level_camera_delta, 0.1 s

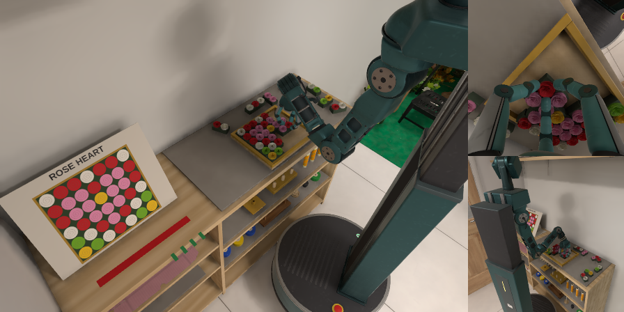R 223 912 969, 0 100 0, -52 0 -85, 28, tips 0 -21 153, 20 12 153, -20 11 152. Base. Camera 1731, 0 76 65, 100 0 0

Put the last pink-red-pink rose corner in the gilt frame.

R500500500500500500502t500498499i501501499m499501499 B500500500
